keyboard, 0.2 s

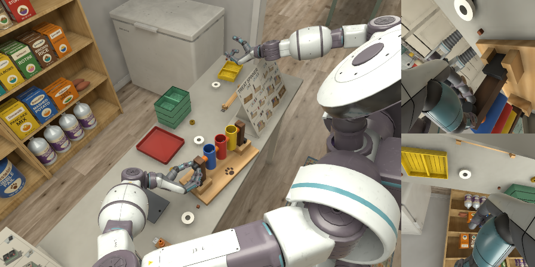R 121 798 1293, -65 -20 73, -43 89 -14, 47, tips 22 12 153, 21 104 155, 8 54 93. L -82 924 600, 69 0 72, -63 -49 60, 18, tips 21 -36 153, 34 -73 154, 9 -76 154. Base. Camera 1907, -4 76 65, 100 6 0

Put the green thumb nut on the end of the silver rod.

R> d16 f16 w24 k10 e7 j2 L> x15
